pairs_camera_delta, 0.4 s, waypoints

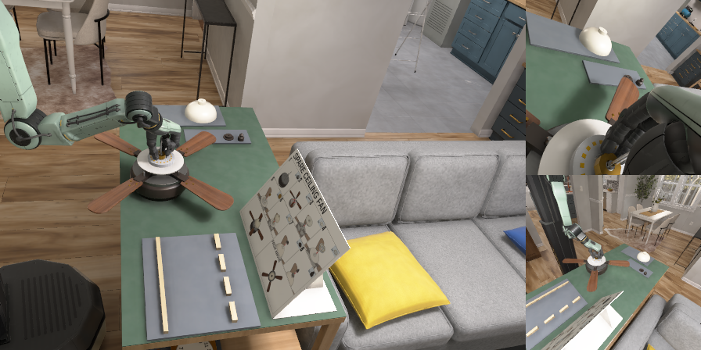R -336 -74 1454, -17 78 60, 49 -46 74, 23, tips 20 35 148, 31 77 150, 8 77 150, -14 48 75. Base. Camera 1014, 16 -78 -60

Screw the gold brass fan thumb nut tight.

position x=+0 y=+0 z=+0 rotation rx=-5.7 ry=+27.1 rz=+20.0 grip=-15 thumb thumb_x=+2 thumb_y=+17 thumb_z=-5 index index_x=-1 index_y=-9 index_z=-2 middle middle_x=+0 middle_y=-10 middle_z=-3 ring ring_x=+0 ring_y=+1 ring_z=-4 | base forward=+0 left=+0 turn_left=+0.0
